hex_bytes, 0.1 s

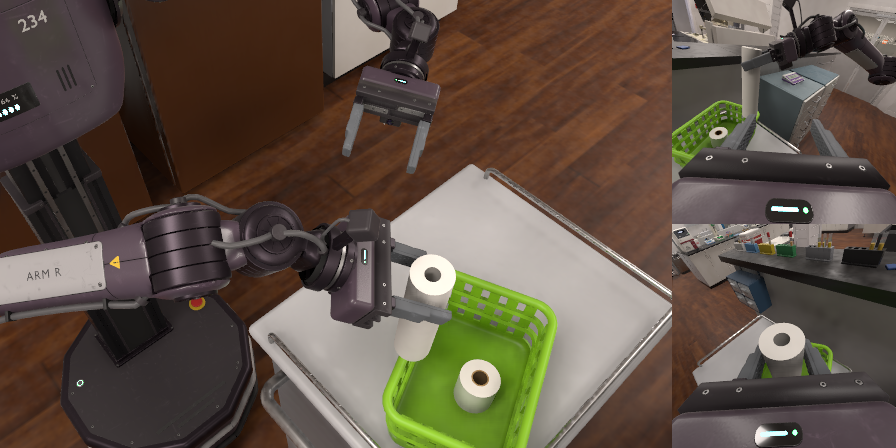R 111 583 365, 88 47 2, -3 10 -99, 50. L 59 595 588, -27 24 -93, -96 -12 24, 79. Camera 1818, 0 79 62, 100 0 0

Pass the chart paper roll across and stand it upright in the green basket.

7EB85B86F7A58127DCA1E7FD7FD7F8801800800485
